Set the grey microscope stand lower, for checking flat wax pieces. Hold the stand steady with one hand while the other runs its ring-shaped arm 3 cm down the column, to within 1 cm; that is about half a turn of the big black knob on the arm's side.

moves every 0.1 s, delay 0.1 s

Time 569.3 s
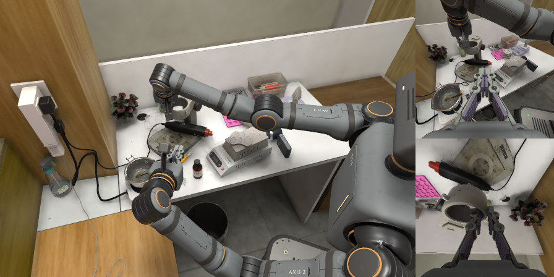C548 R466671450492589546401500484011e548641407 L482653380517533593599498483000e529688305

hold
hold
hold
hold
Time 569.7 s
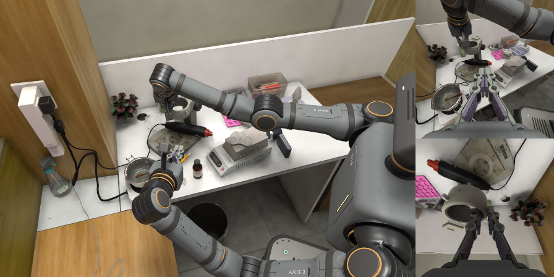C548 R466671450492589546401500484011e548641407 L482653380517533593599498483000e529688305

hold
hold
hold
hold
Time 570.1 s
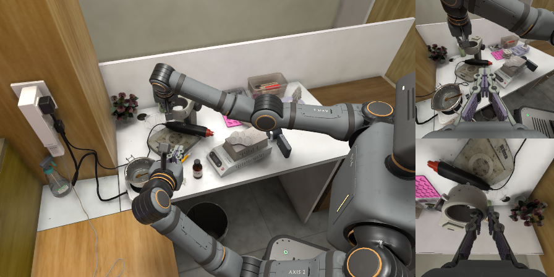C548 R466671450492589546401500484011e548641407 L482653380517533593599498483000e529688305

hold
hold
hold
hold
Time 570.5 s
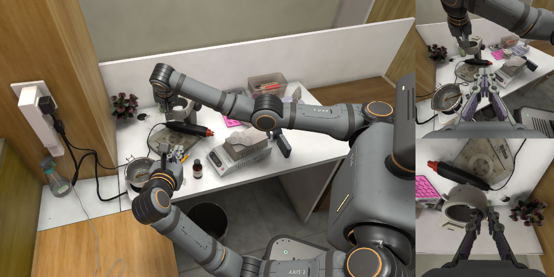C548 R466671450492589546401500484011e548641407 L482653380517533593599498483000e529688305

hold
hold
hold
hold
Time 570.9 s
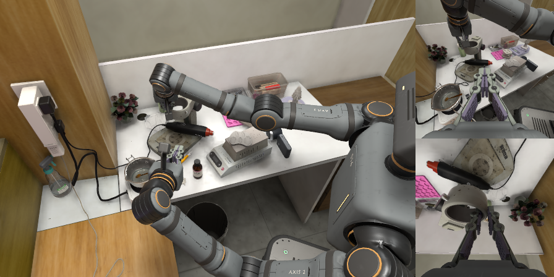C548 R466671450492589546401500484011e548641407 L482653380517533593599498483000e529688305

hold
hold
hold
hold
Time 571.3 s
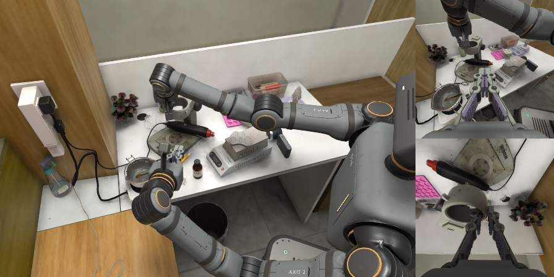C548 R466671450492589546401500484011e548641407 L482653380517533593599498483000e529688305

hold
hold
hold
hold
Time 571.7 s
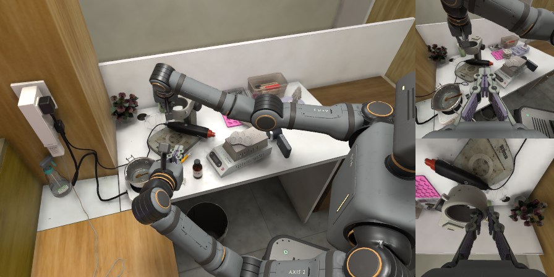C548 R466671450492589546401500484011e548641407 L482653380517533593599498483000e529688305

hold
hold
hold
hold
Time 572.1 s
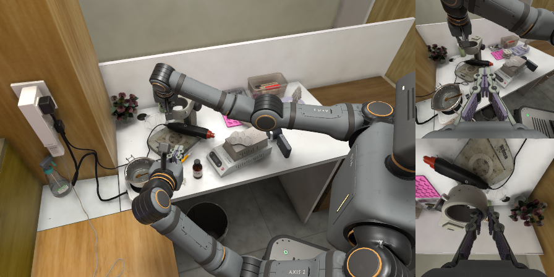C548 R466671450492589546401500484011e548641407 L482653380517533593599498483000e529688305

hold
hold
R503498499500500500500
hold
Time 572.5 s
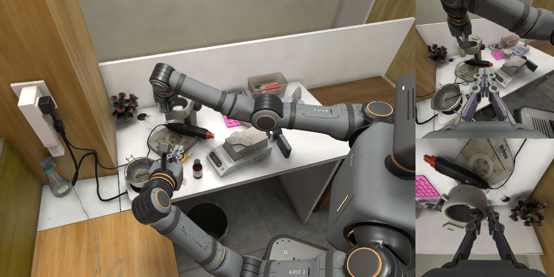C548 R466671450492589546401500484011e548641407 L482653380517533593599498483000e529688305

hold
hold
R503499499500500500500
hold
hold
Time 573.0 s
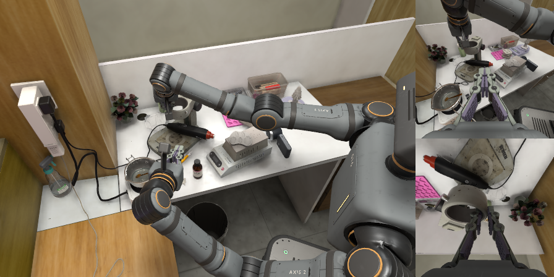C548 R466671450492589545401499484011e548641407 L482653379517533593599498483000e529688305

hold
R503499499500500500519 L501499505
L501499512
L498500523501501500500
R503498499 L496501530
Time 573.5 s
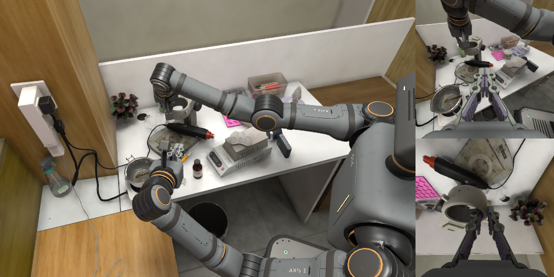C548 R466671450491589545401498484013e548641407 L482653382517533593599498483000e529687306

R503492499501499499500 L494502535501501500500
R503484499 L493502537
R504475499 L493501538500501500500
R504471500 L494500538
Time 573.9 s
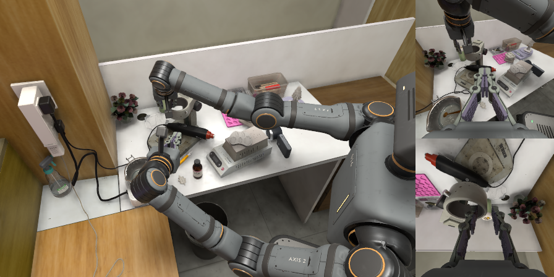C548 R466668450492588546401499483030e548639407 L479654395519532593598497481000e529684316

R509474505497499501500 L495500537
R515480511495497503500 L496500535
R521489518494496505500 L496501535500500500500
R525496522493495506500 L496502537
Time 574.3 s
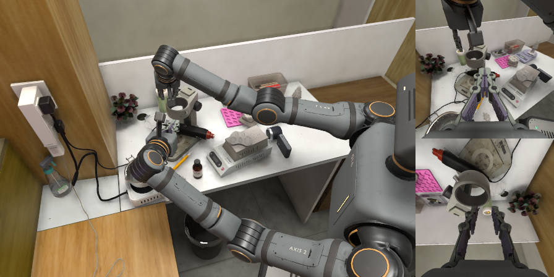C548 R469659452488590542402496481030e548636409 L477654409520532592598497480000e529677325

R526499524492495506500 L496503538
R527500525491495506500 L496503538
R526500525491495506500 L497504537
R525500523492495506500 L497506537500498501500
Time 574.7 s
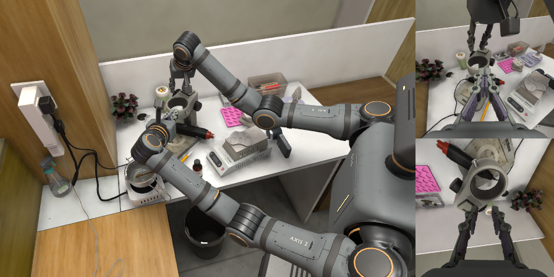C548 R477658461478592532404486475030e552650417 L475656424521532592598497479000e528669331

R521500519493496505500 L498508536
R517499514495497504500 L499509534500497501500
R511499508497498502500 L499509527
L499508520500497501500
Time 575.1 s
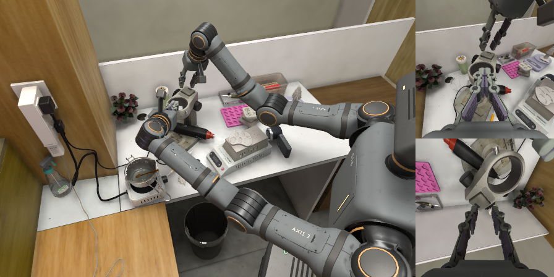C548 R485659468471593523407477472030e558656426 L474660437519533592598497481000e527659336

L499505511
hold
hold
hold
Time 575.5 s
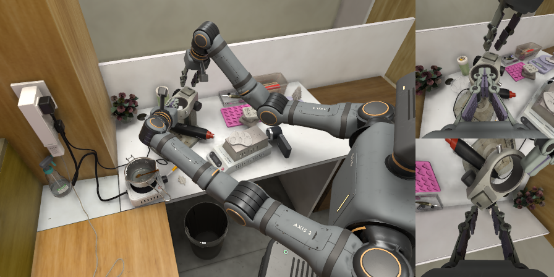C548 R485659469471593522407477472030e559657428 L473662442517533593598498483000e527654338

hold
hold
hold
R500499498 L503498497
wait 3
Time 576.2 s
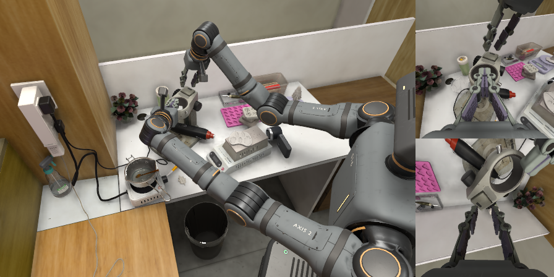C548 R485659469471593522407477472030e559657428 L474662442517533593599498483000e528655338

R499500499500500500470 L501500497
R498503499 L501501497
R497507499 L501503497
R498510499 L502504497
R499511499 L502504497
